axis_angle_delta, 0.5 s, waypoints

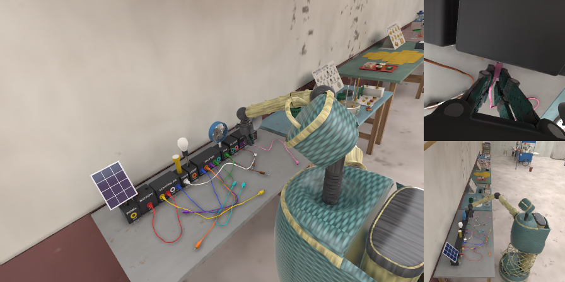R 816 -504 58, -3 -14 -99, 0 -99 14, 12. Base. Camera -154 532 976, 68 -51 -52, -66 -74 -14

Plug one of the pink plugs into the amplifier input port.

position: 0.1 -0.2 -0.2; rotation: -0.34 -0.94 0.01 1.1; gripper: 0.0
base: 0.1 0.0 0.1
